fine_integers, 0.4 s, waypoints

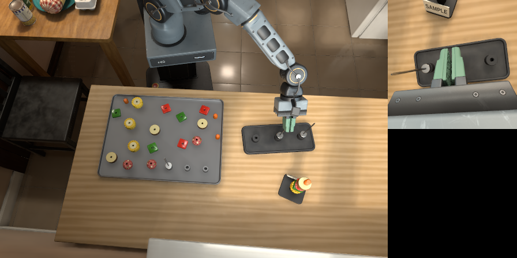R 586 384 986, 71 -5 -70, -7 -100 0, 4. Camera 882 50 1865, -35 1 -94, 12 99 -4
58619,38446,98578,28732,-1022,11979,428

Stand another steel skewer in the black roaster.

58605,38412,98567,28734,-1015,11959,3028
